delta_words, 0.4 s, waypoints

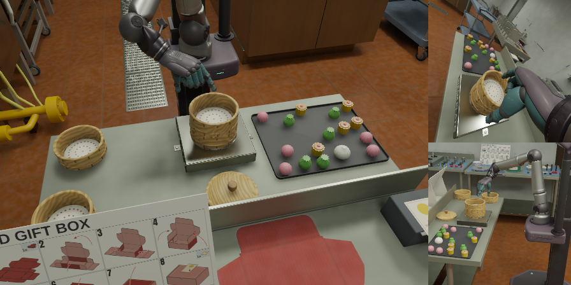R -57 587 784, 23 97 -7, 93 -24 -29, 71, tips 15 -12 123, 15 105 124, 6 43 76, -10 39 69, -21 39 62. Base. Camera 775, 0 72 69, 100 0 0

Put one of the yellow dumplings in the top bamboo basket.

R right 18 up 4 near 4 tipaway 0 close 25t500518502i500482502m500500499r500501497l500500498 B500500500
